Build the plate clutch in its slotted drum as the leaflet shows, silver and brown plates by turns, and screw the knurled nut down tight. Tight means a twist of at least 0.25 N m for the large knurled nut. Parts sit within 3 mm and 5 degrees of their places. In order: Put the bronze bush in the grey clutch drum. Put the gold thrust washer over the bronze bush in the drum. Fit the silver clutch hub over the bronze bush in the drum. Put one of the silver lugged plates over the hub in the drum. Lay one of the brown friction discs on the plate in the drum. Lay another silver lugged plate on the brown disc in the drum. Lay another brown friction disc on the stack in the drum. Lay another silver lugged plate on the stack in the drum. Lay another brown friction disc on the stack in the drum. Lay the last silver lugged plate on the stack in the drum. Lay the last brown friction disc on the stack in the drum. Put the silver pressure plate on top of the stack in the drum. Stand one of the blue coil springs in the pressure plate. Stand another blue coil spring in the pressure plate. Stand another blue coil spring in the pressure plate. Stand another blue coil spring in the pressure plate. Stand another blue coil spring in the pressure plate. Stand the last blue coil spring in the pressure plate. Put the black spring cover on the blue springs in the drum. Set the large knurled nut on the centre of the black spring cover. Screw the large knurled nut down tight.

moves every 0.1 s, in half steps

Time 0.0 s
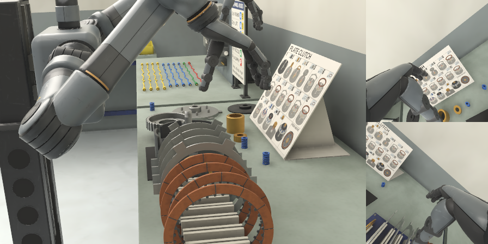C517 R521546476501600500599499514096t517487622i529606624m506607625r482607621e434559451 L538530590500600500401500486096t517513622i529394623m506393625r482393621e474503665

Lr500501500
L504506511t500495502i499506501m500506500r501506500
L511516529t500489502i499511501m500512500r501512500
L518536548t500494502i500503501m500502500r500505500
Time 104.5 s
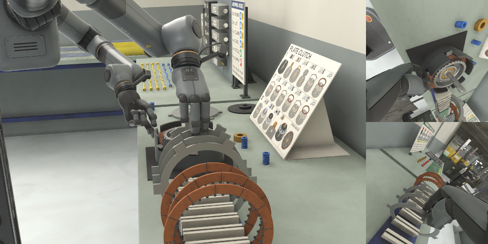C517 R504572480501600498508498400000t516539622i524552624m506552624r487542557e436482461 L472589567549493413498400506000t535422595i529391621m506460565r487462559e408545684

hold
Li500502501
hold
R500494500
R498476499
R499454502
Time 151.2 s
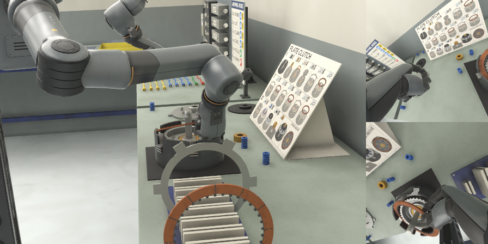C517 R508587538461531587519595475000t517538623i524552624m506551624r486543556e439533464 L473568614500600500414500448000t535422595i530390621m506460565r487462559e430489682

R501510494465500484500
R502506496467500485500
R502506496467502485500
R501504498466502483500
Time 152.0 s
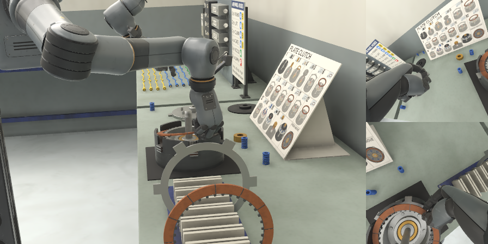C517 R508591537472573562537568437000t517540622i524555625m506553626r486543556e444526463 L473568614500600500414500448000t535422595i530390621m506460565r487462559e430489682

R502502496487500494500
hold
hold
R501502492t504525489i498480491m500483490
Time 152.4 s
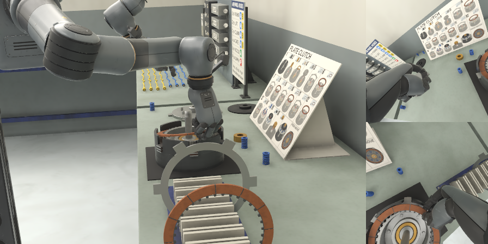C517 R508591537475578557539562432000t517541621i524556626m506553626r486543556e444526464 L473568614500600500414500448000t535422595i530390621m506460565r487462559e430489682

R503502488t501509497i499493498m500494497
R507502485t500499500i500501500m500501500
R508500482i500501500
R511494470t500501499i500502500m500502500
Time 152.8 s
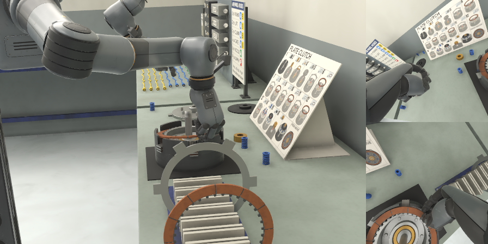C517 R509591535475579557539562432001t517539622i524557626m506554626r486543556e444526463 L473568614500600500414500448000t535422595i530390621m506460565r487462559e430489682

R514486465t500499500i500503500m500503500
R516470465500500500500t500493500i501506499m500509499r500499503
R515454463498502499500t500490501i501508499m500510498r500499505
R510446443493506497500i501506500r500499505
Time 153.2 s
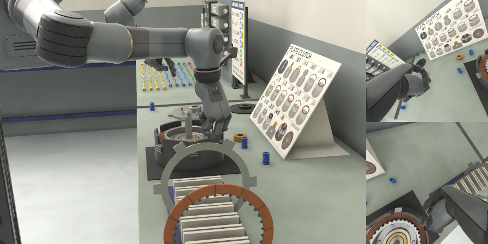C517 R513584526477579556539561430016t517531622i525564625m506564625r487542560e442519461 L473568614500600500414500448000t535422595i530390621m506460565r487462559e430489682

R506446424486510492500t500496501i500503500r500499505e475420478
R504452409482514487500m500501500r500499505e468402479 Le501496498
R504458403477516487500r500499504
R502464409476518489500e468418494
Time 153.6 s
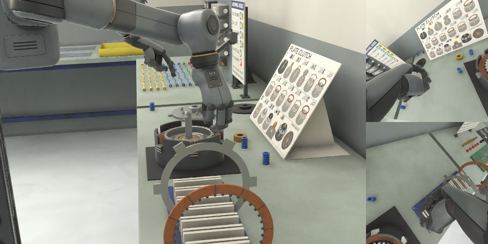C517 R514574505490589545535546418020t517529623i525566625m506566624r487541566e436500457 L473568614500600500414500448000t535422595i530390621m506460565r487462559e430488682

R500466417475518491500e465464491
R495468414473518492500r500500501e464510488
R490466406470520493500e457530483
R483466400469520497500e461530485
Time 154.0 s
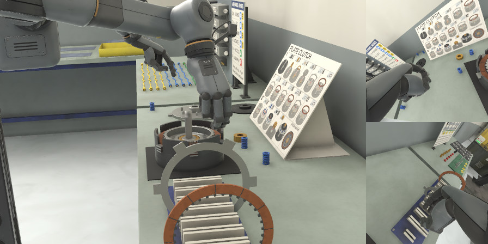C517 R513567486500596527525527407020t517529623i525566625m506566624r487541567e427499454 L473568614500600500414500448000t535422595i530390621m506460565r487462559e430488682

R478464402470520499500e466518489
R475470405471520502500
R473474404470518504500
R475486419474512504500
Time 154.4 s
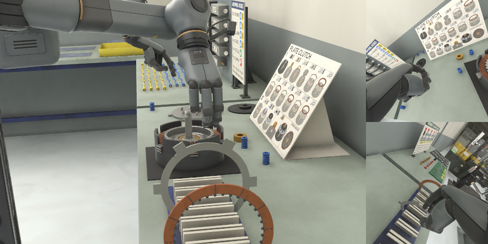C517 R508560465501600506512506401020t517529623i525566625m506566624r487541567e420502452 L473568614500600500414500448000t535422595i530390621m506460565r487462559e430488682

R478504437483508503500
R486510463490506502500
R496506485
hold
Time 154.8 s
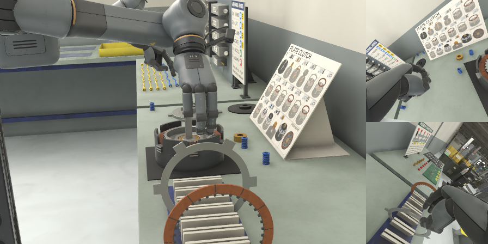C517 R505562458500600500509500400020t517529623i525566625m506566624r487541567e417503452 L473568614500600500414500448000t535422595i530390621m506460565r487462559e430488682

R499500502
hold
hold
hold
